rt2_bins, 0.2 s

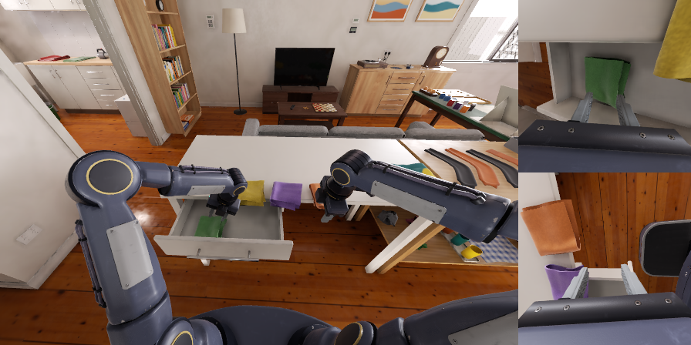R 414 -190 954, 20 0 -98, -98 0 -20, 56. L 451 194 836, 2 40 -91, -3 -91 -40, 40. Base. Camera 57 4 1427, 75 4 -66, 5 -100 0

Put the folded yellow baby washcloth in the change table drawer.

0 128 128 128 128 128 128 126 126 127 148 120 126 119 157 128 128 128
